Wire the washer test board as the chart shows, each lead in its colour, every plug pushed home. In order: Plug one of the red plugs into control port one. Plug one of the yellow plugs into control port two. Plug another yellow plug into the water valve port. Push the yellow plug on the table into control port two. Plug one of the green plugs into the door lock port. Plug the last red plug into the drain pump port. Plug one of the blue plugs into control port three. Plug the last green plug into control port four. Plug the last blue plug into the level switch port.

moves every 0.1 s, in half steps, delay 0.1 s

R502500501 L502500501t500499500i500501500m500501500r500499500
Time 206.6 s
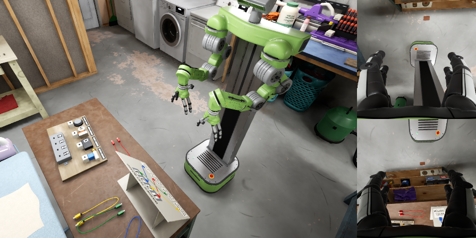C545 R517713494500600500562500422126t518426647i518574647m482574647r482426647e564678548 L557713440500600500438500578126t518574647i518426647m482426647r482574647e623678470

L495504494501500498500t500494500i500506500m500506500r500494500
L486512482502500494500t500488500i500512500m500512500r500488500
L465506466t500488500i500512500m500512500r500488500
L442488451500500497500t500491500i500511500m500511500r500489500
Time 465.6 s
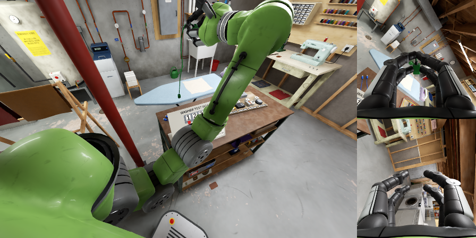C546 R686551288578511562522403489030t518477647i518523647m482523647r482477647e588601230 L513515373454509588554424536000t519504646i518495647m482487645r482514646e511576295

B496449538
B496452535
B496455533
B497459530
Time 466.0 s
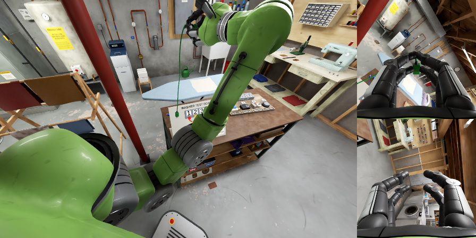C546 R685553289578511562522403489030t518477647i518523647m482523647r482477647e588603231 L513517374454509588554424536000t519504646i518495647m482487645r482514646e511578296

B497463527
B497466525
B497471522
B498475518
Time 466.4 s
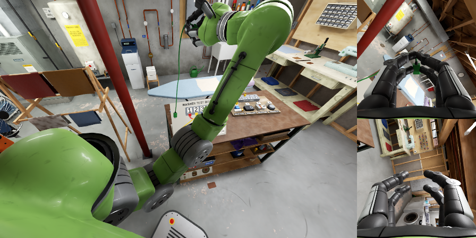C547 R683549288579511560522403489030t518477647i518523647m482523647r482477647e585599231 L512513375455509589554424535000t519504646i518495647m482487645r482514646e509574297

B498479515
B498484512
B499489508
B500494505
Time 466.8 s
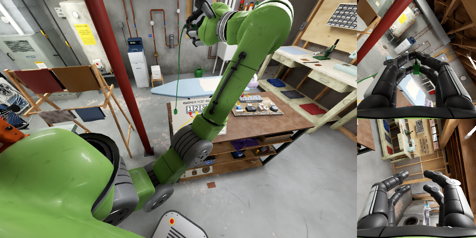C546 R683552289579511561522403489030t518477647i518523647m482523647r482477647e584602232 L511516377455509589554424535000t519504646i518495647m482487645r482514646e508577299

B500497502
B503497501
B508493501
B513488502
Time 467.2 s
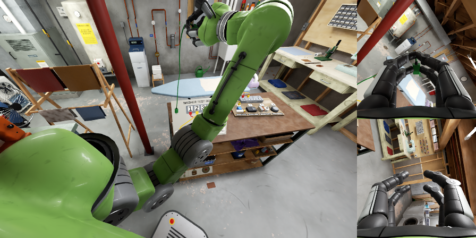C546 R685552287580510560521403489030t518477647i518523647m482523647r482477647e587602231 L515517377456509589554424535000t519504646i518495647m482487645r482514646e512578299

B517484503
B522480504
B527475505
B531471506
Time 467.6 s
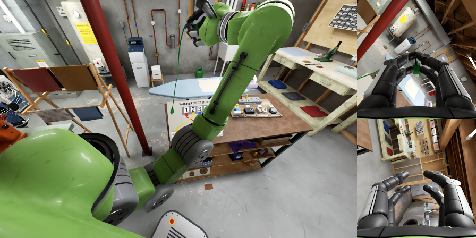C546 R689554287580511560521403489030t518477647i518523647m482523647r482477647e591604231 L519518376456509589555424535000t519504646i518495647m482487645r482514646e516579298

B535468507
B538465507
B541462508
B545459509
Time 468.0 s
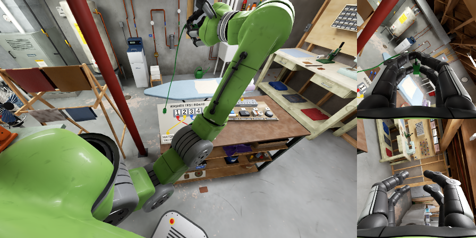C546 R692556292579511560522403489030t518477647i518523647m482523647r482477647e594606235 L521520379455509589554424535000t519504646i518495647m482487645r482514646e518581301

B548456509
B549454509
B551453509
B552453510
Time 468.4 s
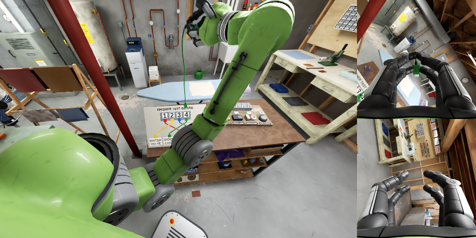C546 R693556283580511560522403489030t518477647i518523647m482523647r482477647e594605228 L523520373456509589555424535000t519504646i518495647m482487645r482514646e519581295

B553451510
B553451510
B554451510
B553452510
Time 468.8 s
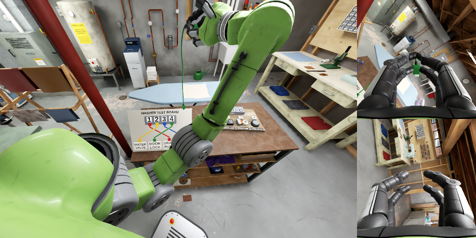C546 R691552291579511560522403489030t518477647i518523647m482523647r482477647e593602235 L520517379455509589554424535000t519504646i518495647m482487645r482514646e517578301

B552452510
B550454509
B549455509
B546458509
